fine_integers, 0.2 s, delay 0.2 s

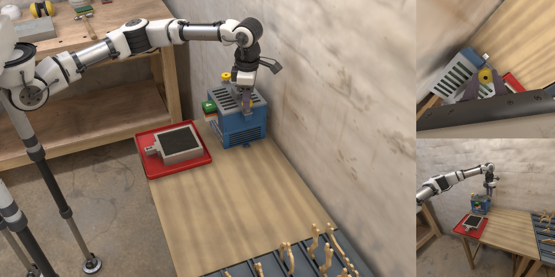R 866 -37 184, 0 1 -100, -33 -95 -1, 29. Base. Camera 653 -978 865, 7 76 -65, 99 -14 -6
86583,-3652,18395,-30893,5186,-15,2865,0,0,0

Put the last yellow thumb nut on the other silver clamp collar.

86582,-3765,18496,-31517,-58,168,4367,-2,-2,-1
